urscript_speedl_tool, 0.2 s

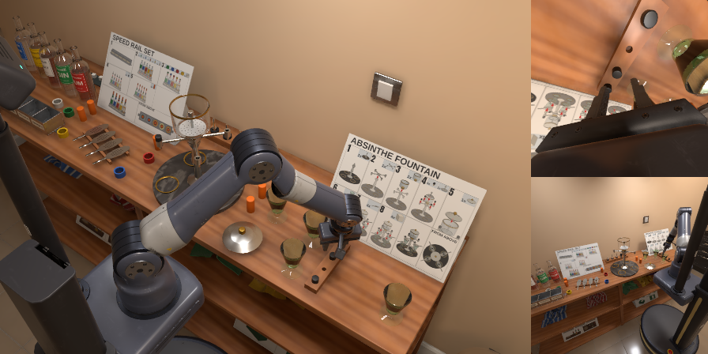R 196 1208 930, -4 97 25, -99 0 -16, 42. Base. Camera 1290, 0 71 71, 100 0 0

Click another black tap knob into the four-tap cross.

speedl(in_tool([0.025, 0.002, 0.104, 0.00, 0.00, 0.00]), a=5)
rq_move(157)
set_base([0.000, 0.000, 0.00])
